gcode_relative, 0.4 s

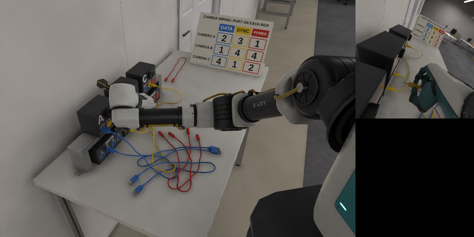R 335 -663 129, 10 -23 -97, -69 -72 10, 1, tips 17 35 106, 19 57 108, 6 45 63, -10 43 56, -22 42 51. Base. Camera 339 120 722, -15 -77 -62, -98 18 1

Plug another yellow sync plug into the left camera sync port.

G91 G1 X35.0 Y18.2 Z36.0 A3.9 B-9.3 C1.0 S0.0
M100 (index) 0.1 -1.0 -0.6
